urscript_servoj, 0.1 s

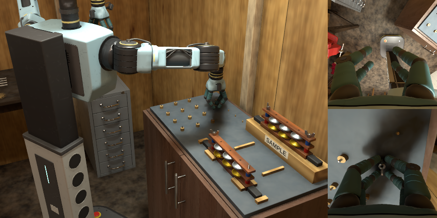R joints 83 45 -106 70 -88 69 -112, 550 -317 36, 0 0 -100, 74 -68 0, 7, tips 19 -11 131, 19 13 131, -19 13 131, -19 -12 131. L joints 147 49 -122 122 -53 86 -29, 362 174 332, 0 0 -100, 0 -100 0, 40, tips 18 28 131, 19 -28 131, -19 -28 131, -19 28 131. Torso joints 713. Base. Camera -786 -1003 831, 71 52 -48, 58 -81 -2
servoj([1.4438, 0.7891, -1.8421, 1.2263, -1.5378, 1.2020, -1.9531]) # right
rq_move(239) # right
set_thumb([0.019, -0.011, 0.131]) # right
set_index([0.019, 0.013, 0.131]) # right
set_middle([-0.019, 0.013, 0.131]) # right
set_ring([-0.019, -0.012, 0.131]) # right
servoj([2.5740, 0.8591, -2.1329, 2.1245, -0.9279, 1.4977, -0.5133]) # left
rq_move(164) # left
set_thumb([0.018, 0.028, 0.131]) # left
set_index([0.019, -0.028, 0.131]) # left
set_middle([-0.019, -0.028, 0.131]) # left
set_ring([-0.019, 0.028, 0.131]) # left
set_torso([0.713])
set_base([0.000, 0.000, 0.0000])

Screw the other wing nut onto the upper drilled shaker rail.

rq_move(255) # right
set_thumb([0.019, -0.006, 0.131]) # right
set_index([0.019, 0.009, 0.131]) # right
set_middle([-0.019, 0.009, 0.131]) # right
set_ring([-0.019, -0.007, 0.131]) # right
set_ring([-0.019, 0.029, 0.131]) # left
set_base([0.000, 0.000, -0.0002])
